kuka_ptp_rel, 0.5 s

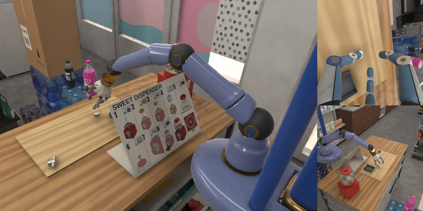R joints -9 56 5 62 0 32 52, 769 155 89, 47 15 -87, 68 -68 25, 49, tips 0 -32 146, 28 16 147, -28 17 147. Torso joints 574. Base. Camera -115 710 766, 54 -63 -56, -74 -68 5

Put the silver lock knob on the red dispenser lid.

PTP_REL {A1 -0.50, A2 1.34, A3 0.09, A4 -1.50, A5 -0.08, A6 0.11, A7 -0.20}
GRIP(49.1)
